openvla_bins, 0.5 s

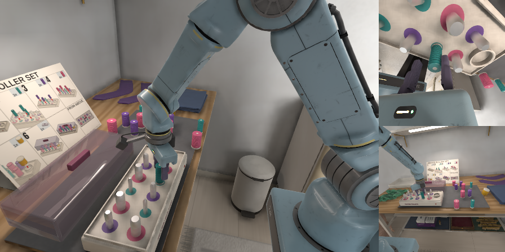R -88 110 617, -8 87 50, -48 -47 74, 42. Base. Camera 523, 7 -87 -50

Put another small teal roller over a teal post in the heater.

120 76 140 121 138 149 147 128 128 128
